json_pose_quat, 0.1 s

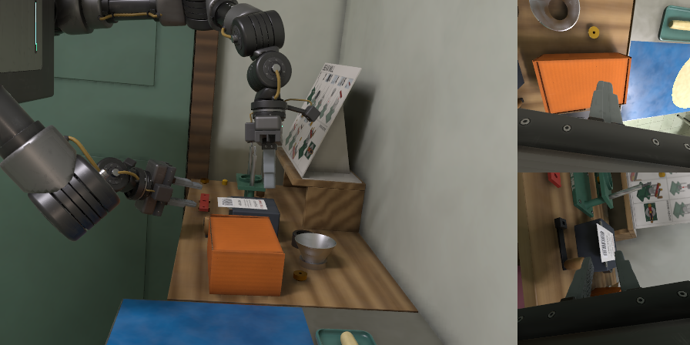R 456 154 931, 78 57 -25, 23 10 97, 32. L 620 -16 1019, 10 -24 -96, -9 -97 23, 0. Base. Camera 589 -962 1259, 1 97 -23, 100 1 9
{"right": {"position": [0.456, 0.154, 0.931], "rotation": [0.262, 0.379, 0.692, 0.556], "gripper": 0.032}, "left": {"position": [0.620, -0.016, 1.019], "rotation": [0.121, 0.990, -0.037, 0.056], "gripper": 0.000}, "base": [0.000, 0.000, 0.000]}

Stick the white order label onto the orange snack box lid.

{"right": {"position": [0.458, 0.164, 0.920], "rotation": [0.260, 0.396, 0.672, 0.570]}}
